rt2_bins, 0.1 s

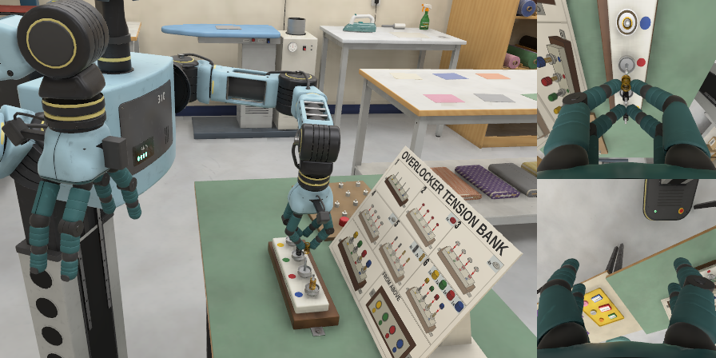R 260 -398 348, 0 0 -100, 0 100 0, 112, tips 19 -66 131, 19 66 131, -19 66 131, -19 -66 131. L 438 29 123, -6 12 -99, -89 -46 0, 8, tips 18 11 131, 19 -13 131, -19 -8 130, -19 7 129. Base. Camera 578 -807 660, -23 87 -44, 96 28 5

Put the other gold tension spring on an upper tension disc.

0 128 128 128 128 128 128 0 128 128 128 128 128 128 128 128 128 128 128 128 128 128 128 128 128 128 255 128 128 128 128 128 128 128 128 128 128 128 128 128 128 128
